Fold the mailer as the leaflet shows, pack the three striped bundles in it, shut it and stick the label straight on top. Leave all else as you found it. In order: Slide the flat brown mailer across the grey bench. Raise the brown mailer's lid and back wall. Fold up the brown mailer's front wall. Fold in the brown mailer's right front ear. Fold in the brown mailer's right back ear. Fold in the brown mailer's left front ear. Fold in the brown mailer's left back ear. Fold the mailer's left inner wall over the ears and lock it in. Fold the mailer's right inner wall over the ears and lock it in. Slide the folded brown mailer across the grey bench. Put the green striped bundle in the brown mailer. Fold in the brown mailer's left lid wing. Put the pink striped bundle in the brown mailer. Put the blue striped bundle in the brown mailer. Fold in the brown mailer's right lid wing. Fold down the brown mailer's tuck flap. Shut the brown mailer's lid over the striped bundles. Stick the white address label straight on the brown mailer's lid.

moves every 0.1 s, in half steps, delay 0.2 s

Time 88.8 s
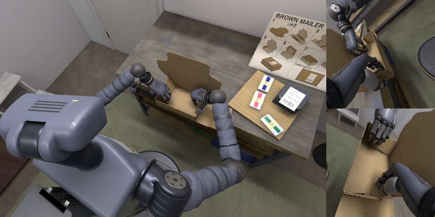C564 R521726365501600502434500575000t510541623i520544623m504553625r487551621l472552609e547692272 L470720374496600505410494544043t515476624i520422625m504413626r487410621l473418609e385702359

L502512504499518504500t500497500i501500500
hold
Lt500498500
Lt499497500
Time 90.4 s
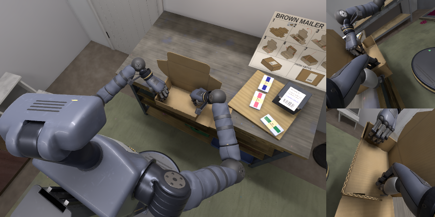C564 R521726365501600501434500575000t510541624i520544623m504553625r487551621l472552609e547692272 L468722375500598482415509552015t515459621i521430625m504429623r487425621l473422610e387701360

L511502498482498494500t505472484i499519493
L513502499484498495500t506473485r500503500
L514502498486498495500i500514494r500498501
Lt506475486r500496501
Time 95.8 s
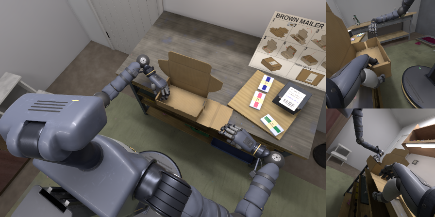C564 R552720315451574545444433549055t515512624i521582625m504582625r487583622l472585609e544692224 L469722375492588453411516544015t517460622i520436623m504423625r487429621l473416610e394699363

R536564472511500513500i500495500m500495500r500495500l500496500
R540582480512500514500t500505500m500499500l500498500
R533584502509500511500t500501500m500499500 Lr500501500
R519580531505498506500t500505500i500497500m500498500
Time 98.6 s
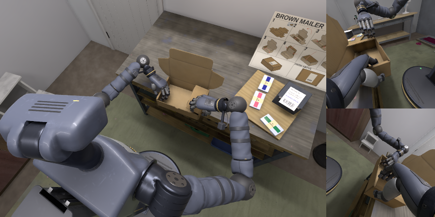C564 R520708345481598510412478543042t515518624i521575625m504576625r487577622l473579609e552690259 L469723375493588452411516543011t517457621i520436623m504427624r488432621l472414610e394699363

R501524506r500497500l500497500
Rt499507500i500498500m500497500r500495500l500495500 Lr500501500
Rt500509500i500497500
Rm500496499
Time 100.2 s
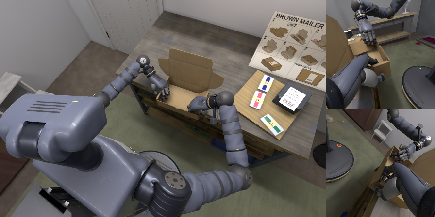C564 R521718346503600500407503536030t518527623i521572625m504572624r487570622l473573609e552689266 L469723375492588452411516543010t517456621i520436624m504427624r488431621l472414610e394699363

R509526504496498495500t496512497i500487497m500495499
R509524504t499515496i500489498m500497500r500498500l500498500 Li500503499
Rt499516496i499488498m500497500r500498500l500498500
Rt499516495i499488497m500497499l500498500
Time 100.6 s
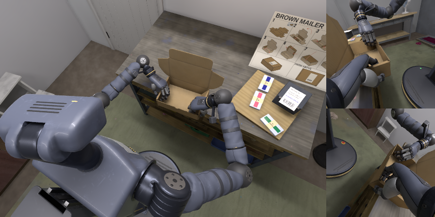C564 R522719346508600498406508534022t518531622i521569625m504568624r487567622l473570609e552688268 L469723375493588453411516543010t517457621i520436624m504427624r488432621l472414610e394699363

R504520505498500506500t499516495m500496499r500498500l500498500
R505520506496500512500t499517495i500487497
R506520505495502516500
R506520505494502518500t499518494i500486496r501497499
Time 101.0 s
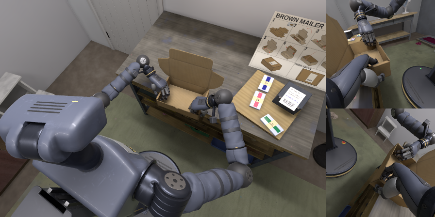C564 R522719346507600497406508534018t519534621i521568625m504567624r487565622l473567609e552688268 L469723375493588452411516543010t517457621i520436623m504427624r488432621l472414610e394699363

R506520505493502517500t499519493m500495498
R505520506494504515500i499485495r500496499
R505520504494504515500t499519493i499484495m501494498r500495499
R505520504493504517500t500520492i499483494
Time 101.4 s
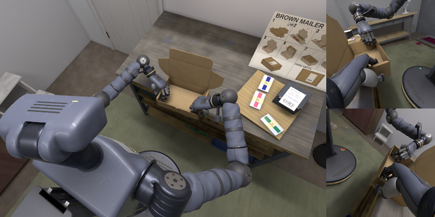C564 R523719346496600493406499535017t519536621i521568625m504567625r488565622l473567609e551688269 L469723375493588452411516543010t517457621i520436623m504427624r488432621l472414610e394699363

R506520505493504517500t500521492m500493497
R505520504493504517500i499482494r501494498
R505520504493504517500t500521491m500492497
R505520504493504517500t501522490i499482493
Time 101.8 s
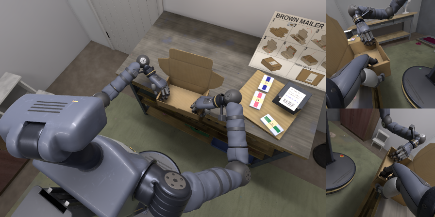C564 R523720346485598490408490537016t519537621i521568625m504567625r487566622l473567609e551689269 L469723375493588452411516543010t517456621i520436623m504427624r488432621l472414610e394699363

R505518504493504517500t501523490i499482493
R505518504494504515500i499481493m500491497
R502518504495504511500t501523490i500480493
Rt501524489i500479492m501490496
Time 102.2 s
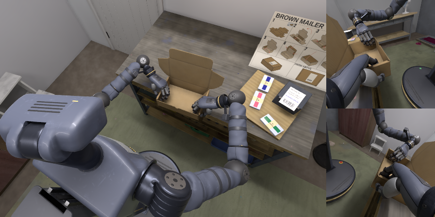C564 R524720346474596487410481539014t519538620i521567625m504567624r488566621l473567609e550690270 L469723375493588452411516543010t517456621i520436623m504427624r488432621l472414610e394699363

Rt501525489r500493498
hold
Rt501526487i498478491
hold
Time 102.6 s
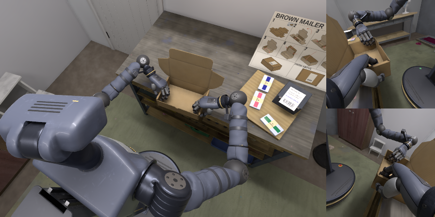C564 R524720346471595486411478540014t519538620i522567625m504567625r488567621l473567609e549690271 L469723375493588452411516543010t517456621i520436623m504427624r488432621l472414610e394699363

hold
R502512504497506510500
R504504505499508524500t502526488i500477491m500489495
R502502507499508524500l500497499
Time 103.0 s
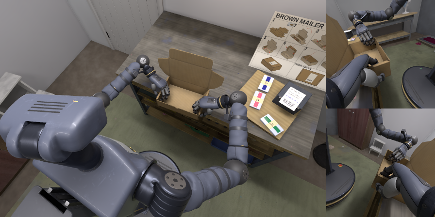C564 R524720346471595486411478540013t518539620i520567625m504567625r487567621l473567609e549690271 L469723375493588452411516543010t517456621i520436623m504427624r488432621l472414610e394699363

Ri500480492m500491496
hold
Rm500497499r500498500 Li500503500
Rt503521489i499485493
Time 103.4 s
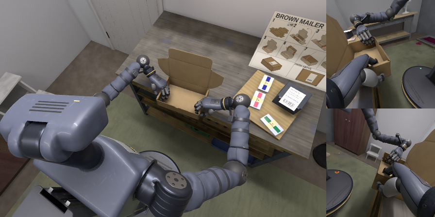C564 R525719346460591487415468543003t518543619i521560624m504561622r488561620l473565609e549691270 L469723375493588452411516543010t517457621i520436623m504427624r488432621l472414610e394699363

R494506508492500501500t502514494i499489495m500499500r500500501l500500501
R495512511482500501500t501507498i500493497m500501501r500502501
R493516512476498499500t501503500i500496498m500502501r500503501l500501500
R493518512472498497500t501501500i500498499m500504501l499501500
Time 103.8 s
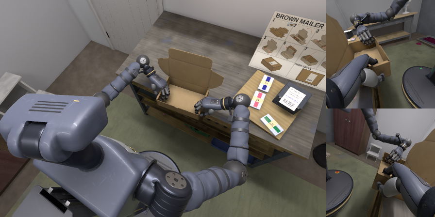C564 R524719346460591485415470543003t518542619i520560624m504561622r488561620l473565609e549691271 L469723375493588452411516543010t517457621i520436624m504427624r488432621l472414610e394699363

R493522512472498497500t500500501i500499500
R495526511472498497500t499499501i500501500m500503501
R494530508478498499500t497500501
R495536504
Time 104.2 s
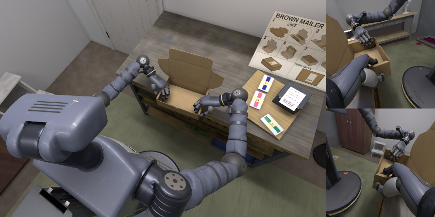C564 R524720347463588469414480546008t520539620i521560624m504565623r488564621l473566609e548689278 L469723375493588452411516543010t517457621i520436624m504427624r488432621l472414610e394699363

R496540502t495500500i500501500
R496544502m500501500
R497550500
R497554498i500501500
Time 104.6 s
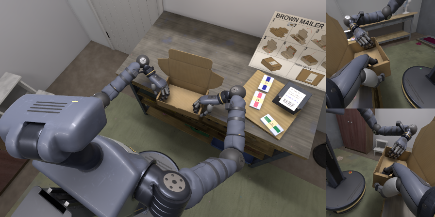C564 R524722347465586463413484546011t522537621i521561624m504566624r488564621l472566609e547688282 L469723375493588452411516543010t517457621i520436624m504427624r488432621l472414610e394699363

R498552496 Li500504499m500501500
Rt493501501
R498550496
hold
